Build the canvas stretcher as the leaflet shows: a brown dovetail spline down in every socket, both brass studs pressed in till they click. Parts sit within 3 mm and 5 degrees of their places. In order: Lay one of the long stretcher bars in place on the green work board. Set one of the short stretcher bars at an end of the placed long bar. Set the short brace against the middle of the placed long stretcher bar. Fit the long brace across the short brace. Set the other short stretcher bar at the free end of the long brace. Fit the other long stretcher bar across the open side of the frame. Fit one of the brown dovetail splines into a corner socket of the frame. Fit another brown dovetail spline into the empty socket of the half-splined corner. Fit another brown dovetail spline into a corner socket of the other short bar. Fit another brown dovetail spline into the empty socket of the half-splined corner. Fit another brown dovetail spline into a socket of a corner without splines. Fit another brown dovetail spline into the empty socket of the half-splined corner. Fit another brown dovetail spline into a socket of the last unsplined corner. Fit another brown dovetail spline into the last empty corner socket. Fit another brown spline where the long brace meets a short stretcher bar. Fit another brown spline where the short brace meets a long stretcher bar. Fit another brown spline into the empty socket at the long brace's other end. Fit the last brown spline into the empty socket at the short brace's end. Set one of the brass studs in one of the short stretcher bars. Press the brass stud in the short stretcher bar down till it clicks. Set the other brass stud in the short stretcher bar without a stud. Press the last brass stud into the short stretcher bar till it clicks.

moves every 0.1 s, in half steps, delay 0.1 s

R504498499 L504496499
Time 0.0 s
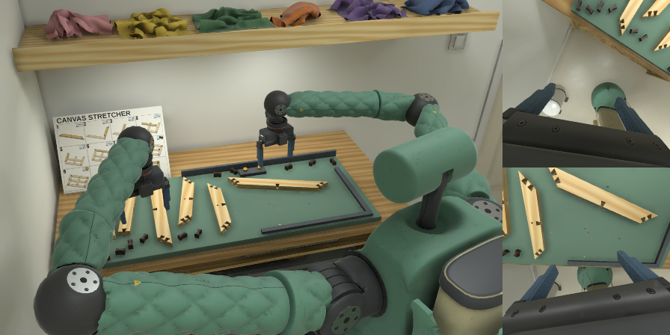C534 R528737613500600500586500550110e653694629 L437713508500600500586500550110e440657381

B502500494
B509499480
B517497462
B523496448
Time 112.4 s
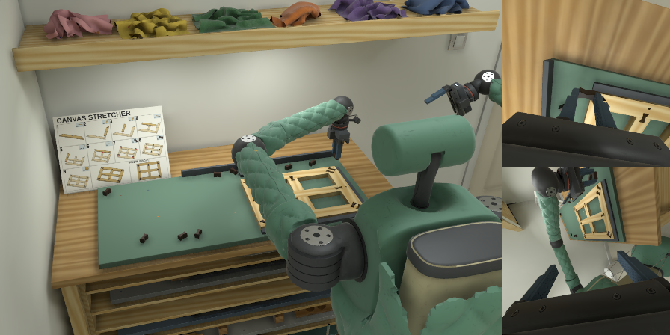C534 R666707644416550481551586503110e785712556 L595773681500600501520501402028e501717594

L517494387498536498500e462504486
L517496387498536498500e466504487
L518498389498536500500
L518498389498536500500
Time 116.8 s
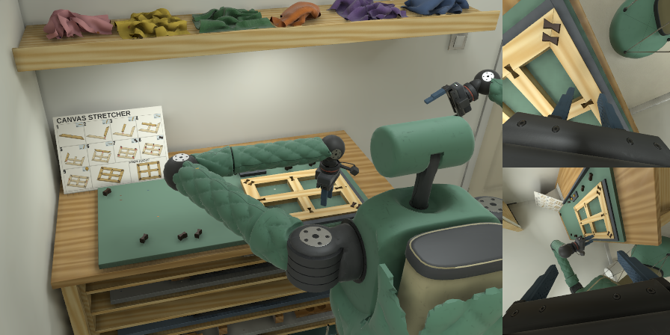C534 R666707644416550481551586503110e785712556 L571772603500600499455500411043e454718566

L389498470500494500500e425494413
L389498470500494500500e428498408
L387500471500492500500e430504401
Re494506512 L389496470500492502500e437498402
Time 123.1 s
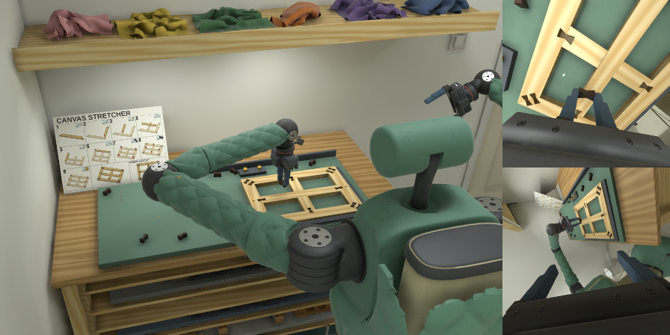C534 R666707644416550481551586503110e785712556 L540772634500600500555500417028e442717554

L589496566502470500500e587504583
Re496506511 L588498564502470500500e590504580
L588496564502470500500e593504575
L589498566502470500500e596510570
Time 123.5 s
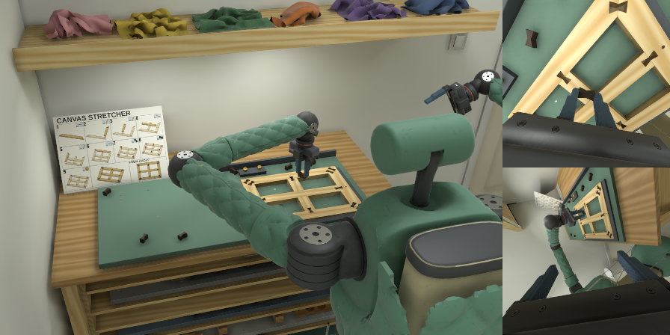C534 R666707644416550481551586503110e785711555 L559772649500600499573500431028e459717570

L587496566502472500500e599508566
L586500564502478500500e605508564
L579504558502484500500e598510553
Re494504510 L557510542e576514538
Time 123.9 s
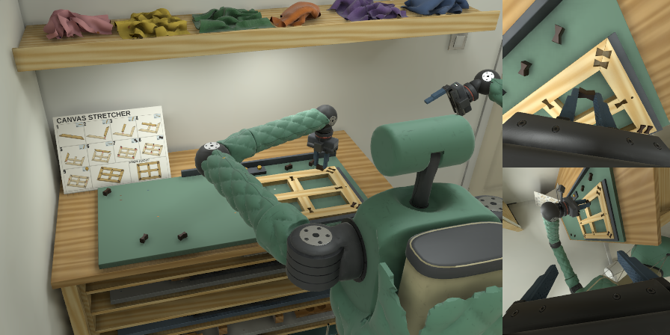C534 R666707644416550481551586503110e785712556 L578773663500600499585500447028e479717584

L537514526e555510526
L515516511e532520513
Le521510510
hold
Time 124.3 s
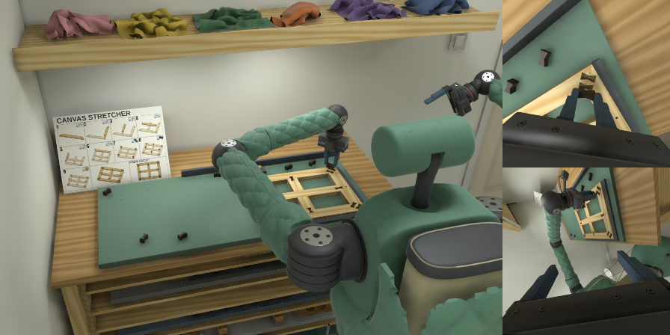C534 R666707644416550481551586503110e785712556 L587776670500600500587500450028e489719589

hold
L500494498
hold
hold
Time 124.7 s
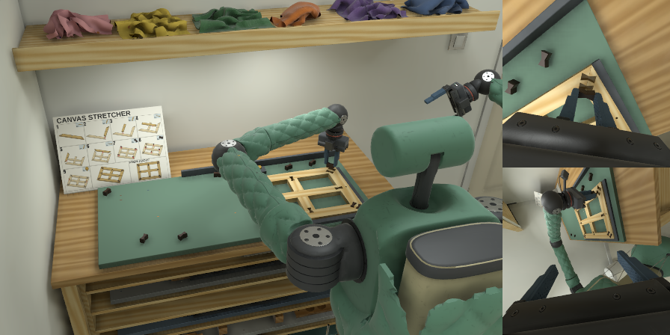C534 R666707644416550481551586503110e785713556 L587776670500600500586500450028e489719589

L497496497
hold
L497496497
hold
hold
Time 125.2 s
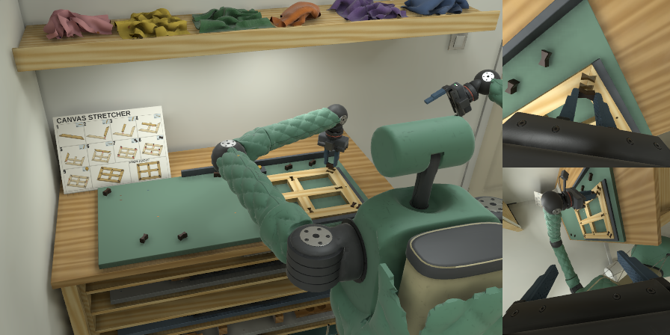C534 R666707644416550481551586503110e785713556 L587776670500600500586500450028e489719589

L500508498500498500500
L500516498
L500520498
L500516498
L499514496
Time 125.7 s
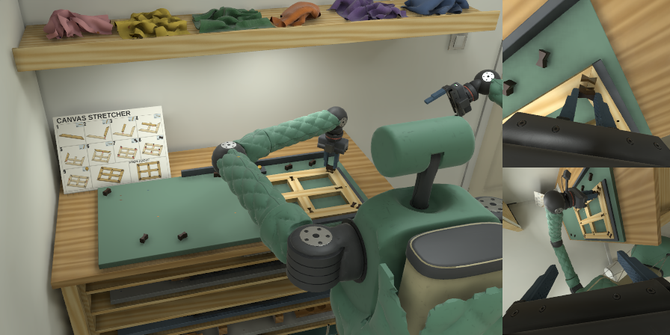C534 R666707644416550481551586503110e785713556 L587779670500600500587500451028e489721589

L497512497
hold
hold
L500496498
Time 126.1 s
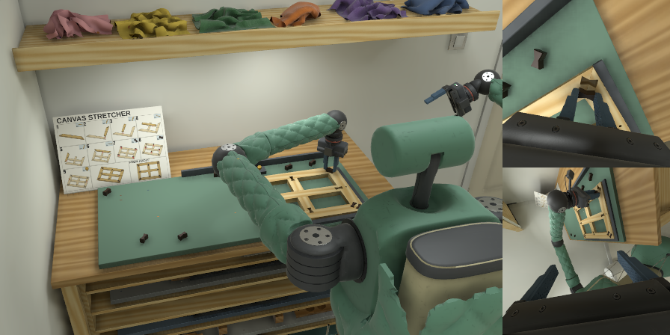C534 R666707644416550481551586503110e785713556 L587782670500600500587500450028e489723589

hold
L500498498
L498504498
L497508497
L499506496
L500502498500500498510
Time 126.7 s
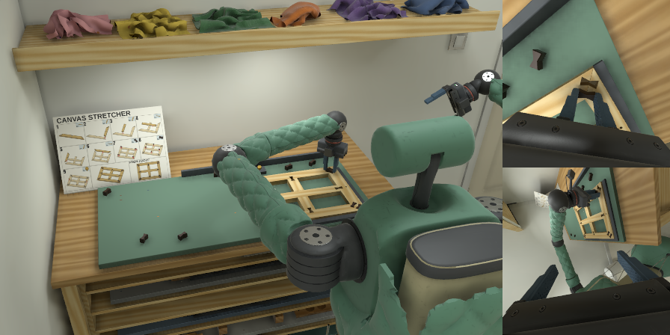C534 R666707644416550481551586503110e785713556 L587784670500600500587500450028e489724589

L500500498500500498508
hold
hold
L500492498
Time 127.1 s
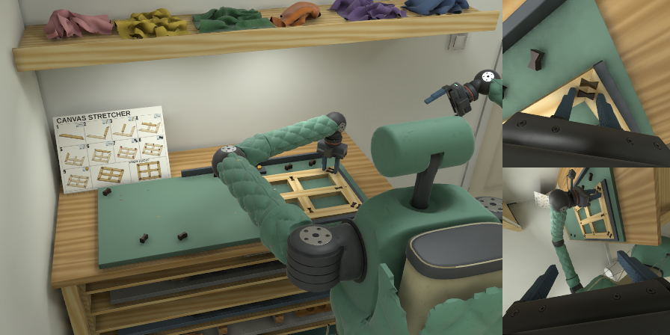C534 R666707644416550481551586503110e785713556 L587784670501600499587499450036e489724588

L495468497
L487442497502498500507e500474502
L452438497502494500500e475468489
L415452495500492500500
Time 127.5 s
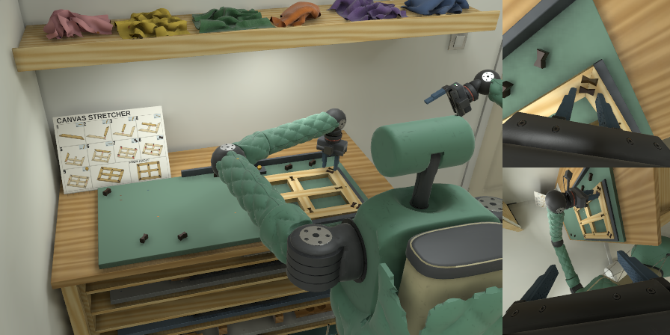C534 R666707644416550481551586503110e785712556 L585777670501600500587500451044e485719587

L390476492498488500500
L384490496500484500500
L384496496500482500500e440502462
L388496495500484500500e444496463
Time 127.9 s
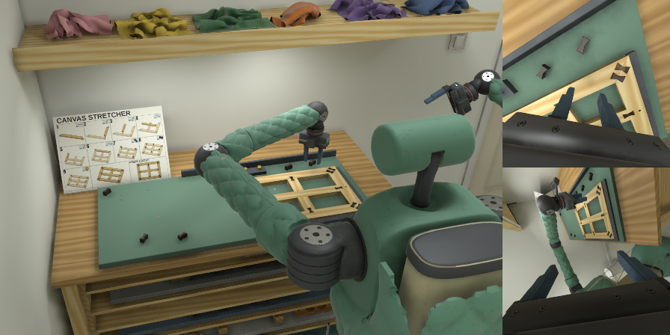C534 R666707644416550481551586503110e785712556 L565773669501600500591500459043e473718580

L388494495500484500500
L386496495500484500500
L384496496500482500500
L384498494500482502500e457500463
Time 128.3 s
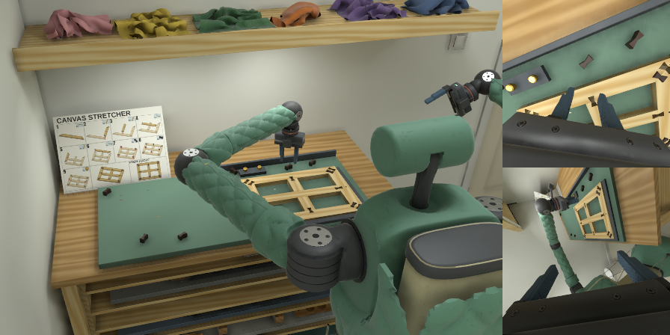C534 R666707644416550481551586503110e785712556 L541772669501600500595499470043e459718571

Re494500510 L384498494500484502500e461498466
L386496495500484500500e463502463
L384496496500484500500e468504468
L386498493500484500500e471502470
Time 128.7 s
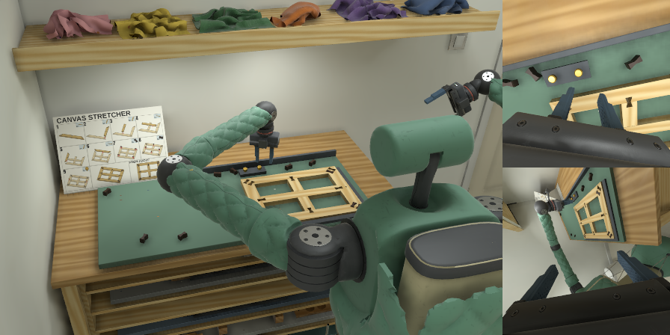C534 R666707644416550481551586503110e785712556 L514772668500600500599500484043e446717558

L384498494500482500500
L386496495500482500500
L384500496500484500500
L390502494500488500500e483504477
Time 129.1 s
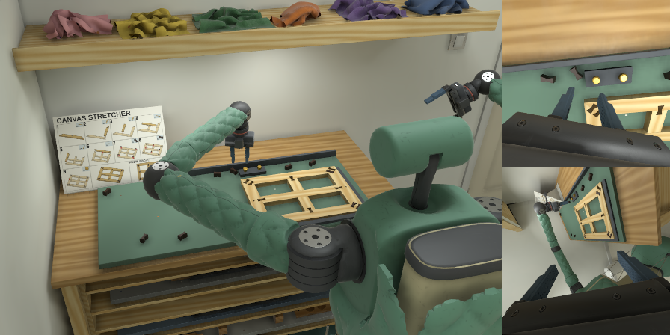C534 R666707644416550481551586503110e785713556 L493772667500600500600500495043e440717551

L412510493e488504484
Re494500512 L439514495500498502500
L469512497
hold
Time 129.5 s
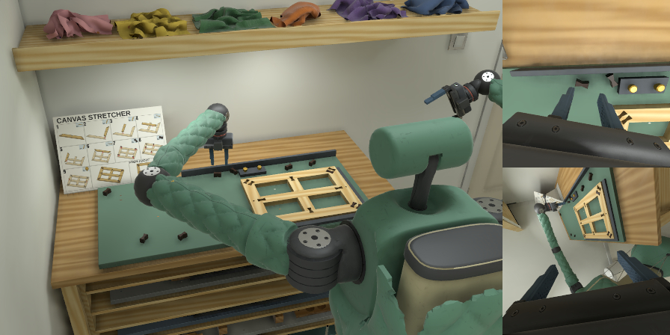C534 R666707644416550481551586503110e785712555 L473775667500600500600500500043e436716545

hold
hold
hold
L500498498
hold
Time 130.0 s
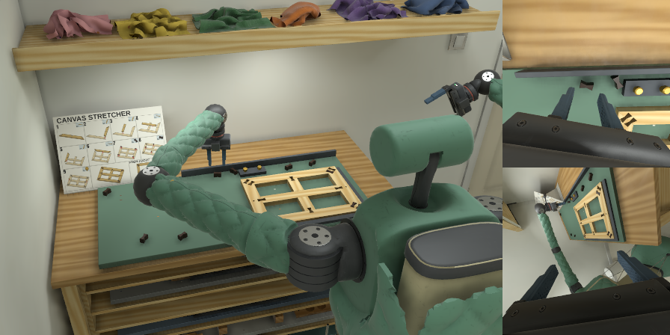C534 R666707644416550481551586503110e785712555 L473775667500600500600500500043e435717545

L500498500
hold
L500498498
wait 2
L499518496500498500500
L499540496
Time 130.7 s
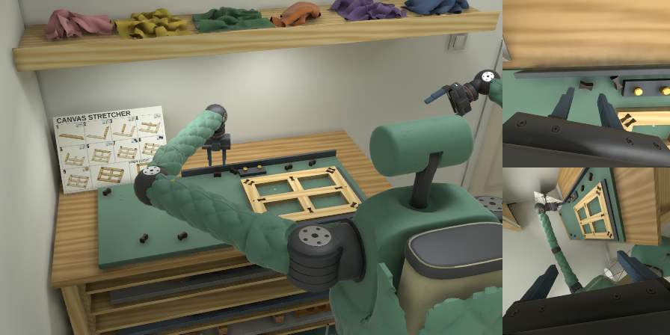C534 R666707644416550481551586503110e785712555 L473776667500600500600500500043e436717545

L499552496
L500544498
L500524498
hold
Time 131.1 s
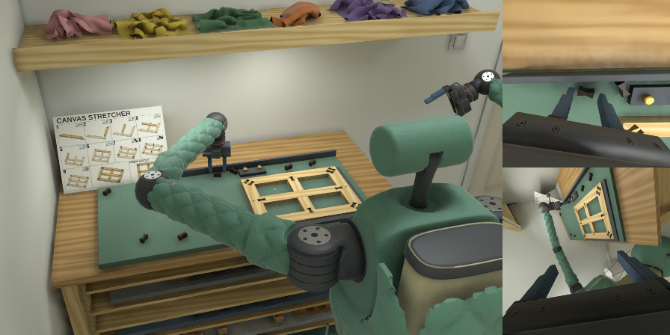C534 R666707644416550481551586503110e785712555 L473785667500600500600500501043e436721545

hold
L497498497500500500474
L498498498
hold
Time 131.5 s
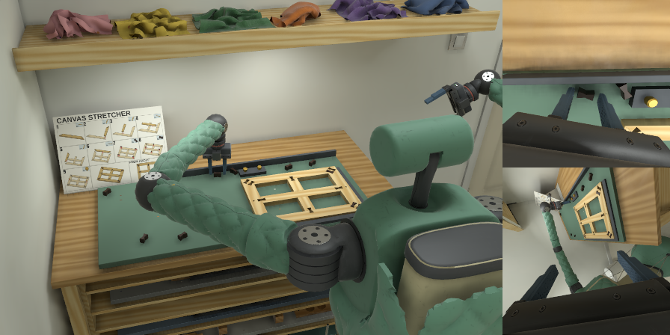C534 R666707644416550481551586503110e785712555 L473786667500600500600500501042e436722545

hold
L499492496
L499470496
L505444497
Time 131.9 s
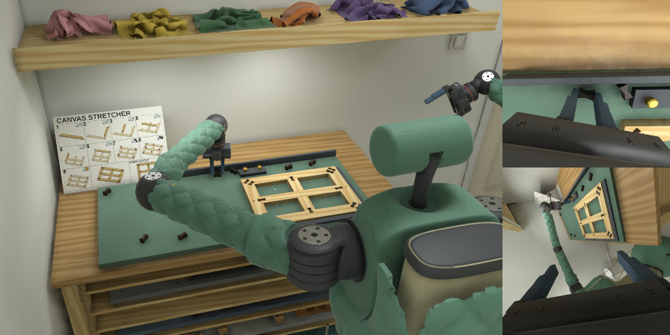C534 R666707644416550481551586503110e785712555 L473786667500600499600500501028e436722545

L535434500502502500500
L568442503500506500500
L591464504500510500500e535492547
Re493504514 L604484505500514498500e537496547
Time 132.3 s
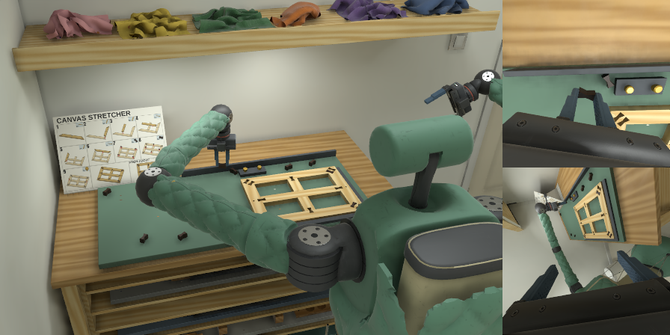C534 R666707644416550481551586503110e785712555 L483773667500600500600500498028e439717549

L608494506500516498500e542502550
L608498506500516500500e547506555
L608494506500516500500e549502552
L612498503500518500500
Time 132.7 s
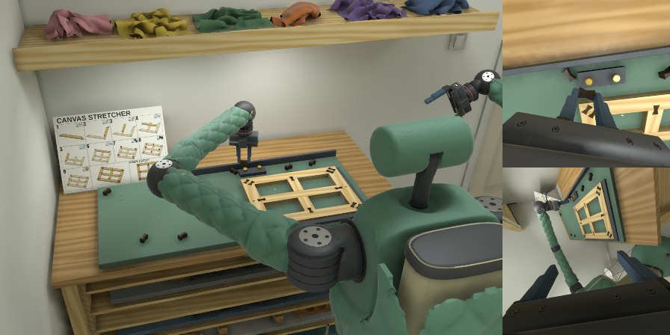C534 R666707644416550481551586503110e785712556 L502773669500600500599500489028e444717556

L612496503500518500500
L608498504500516500500
L608496506502516498500e562506556
L608498506502516498500e563504553
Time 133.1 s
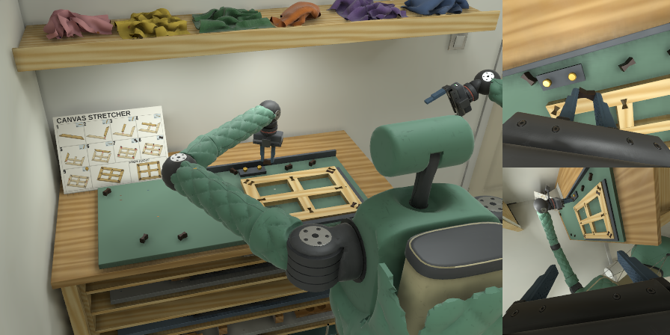C534 R666707644416550481551586503110e785712556 L526773670499600500597500476028e454717566

L608496504500516500500e570504556
L606498505500516500500e572506553
L608496504502516500500e573506551
L608496504500516500500e582508553
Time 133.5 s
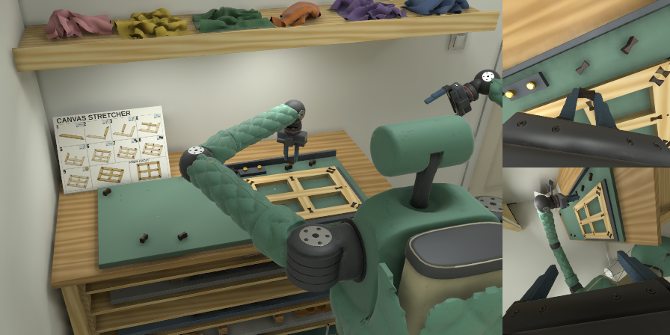C534 R666707644416550481551586503110e785712556 L549773672500600500594500465028e466717576

L608496504500516500500e586506552
L610498504500516498500e590508551
L606502505502512498500e586508546
L595504505502510500500
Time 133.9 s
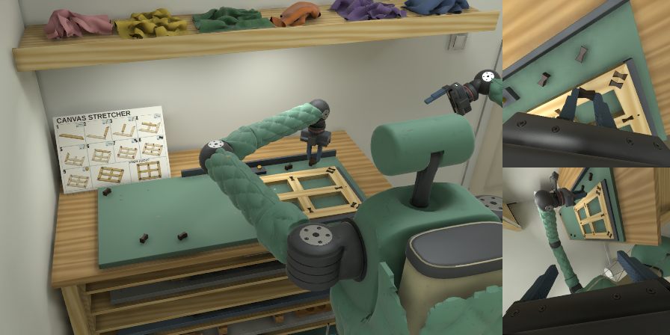C534 R666707644416550481551586503110e785712556 L575773674500600499588500453028e485717587

L572510502
L545514500
L520512499
hold
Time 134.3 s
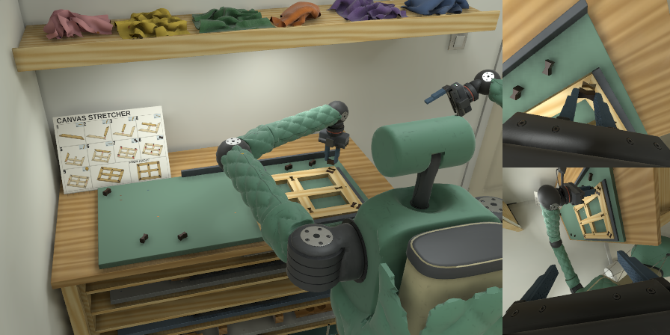C534 R666707644416550481551586503110e785712556 L589775675500600500587500450028e493718591

hold
hold
hold
hold
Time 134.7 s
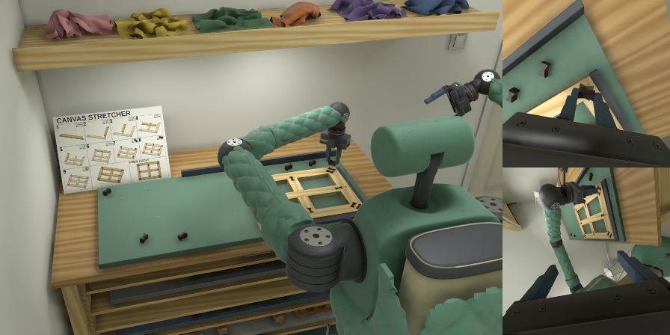C534 R666707644416550481551586503110e785712556 L589776675500600500587500450028e494719591

L499496496
L497496497
hold
hold
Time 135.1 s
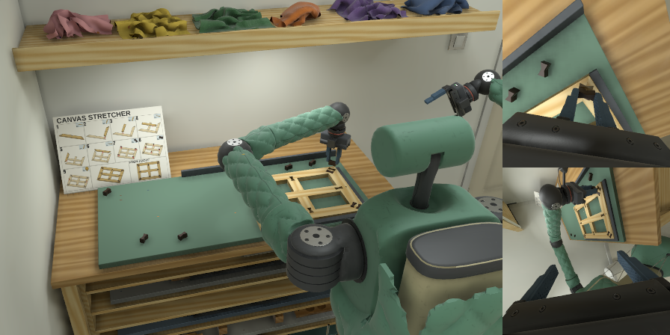C534 R666707644416550481551586503110e785712556 L589776675500600500587500450028e493719591

L499496496
hold
L500502498
L497510497
L497518497
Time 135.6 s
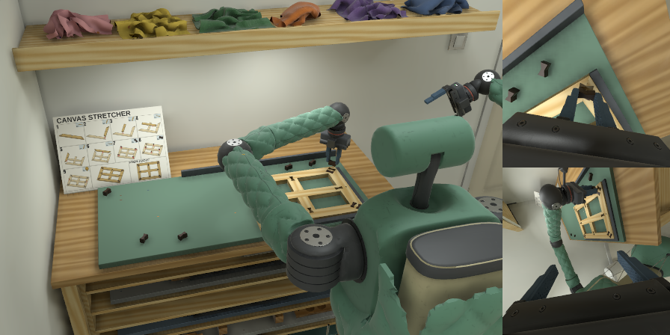C534 R666707644416550481551586503110e785712556 L589777675500600500587500450028e493720591

L497518497
L500516498
L500512498
L499508496
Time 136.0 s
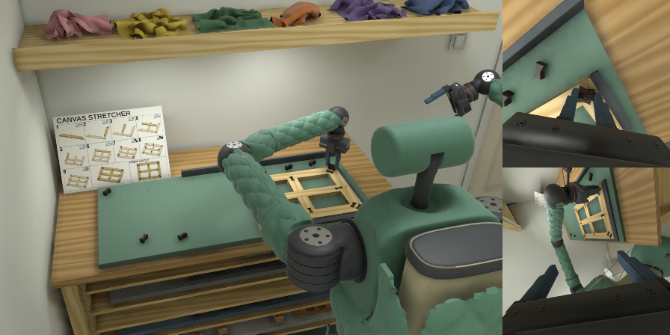C534 R666707644416550481551586503110e785712556 L589781675500600500587500450028e493722591

L499502496
hold
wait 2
L498502498
L498508498
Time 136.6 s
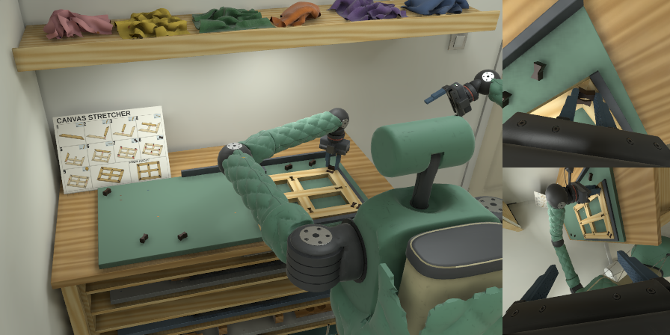C534 R666707644416550481551586503110e785712556 L589782674500600500587500450028e493723591

L500508498
L500502498500500500510
L499498496500500498508
hold
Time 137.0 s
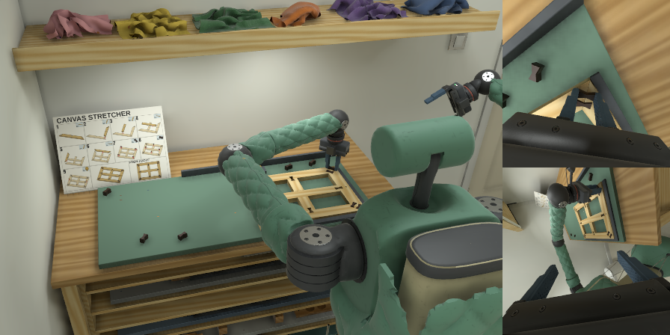C534 R666707644416550481551586503110e785712556 L589784675500600500587500450038e493724591

L498498498500500500500
L498492498
L498468498500498500500e516486509
L493446497500494500507e512474508
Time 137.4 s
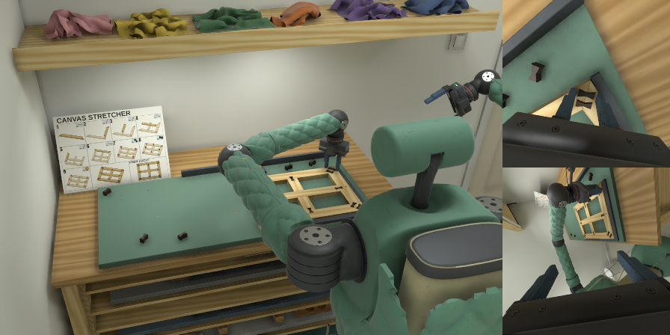C534 R666707644416550481551586503110e785712556 L589783674500600500587500450036e493722591

L478444501500482500500
L464462502500468500500
L454478504500462500500
L454486506500462500500
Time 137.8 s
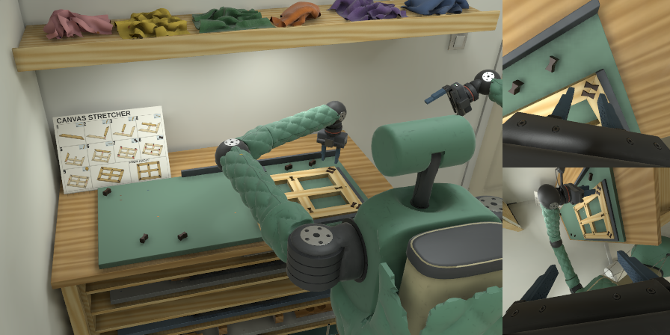C534 R666707644416550481551586503110e785712556 L585774675500600500592500462043e491718590

L456490506500462500500
L454490504500460500500
L454492504500460500500e488500494
L454494504500460500500e491500496
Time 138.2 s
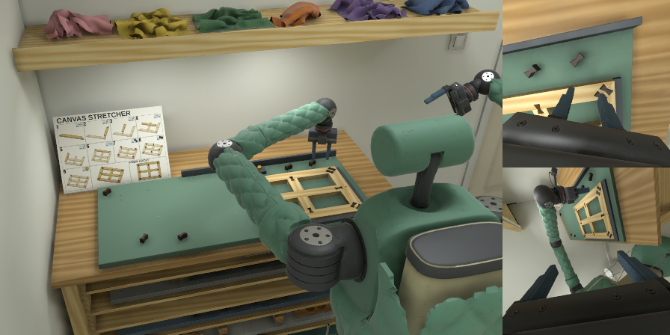C534 R666707644416550481551586503110e785712556 L576773677500600499599500490043e485718587

L454496504500462500500e488504492
L454498504500462500500
L452498505500460502500
L454498504500462502500
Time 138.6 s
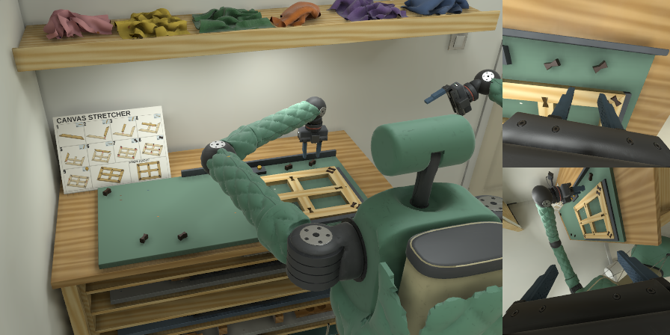C534 R666707644416550481551586503110e785711556 L566772678501600499598500519043e480718584

L456496506502462500500
L454498504502462500500
L452500505500460500500e493506495
L454502504500464500500e495504497
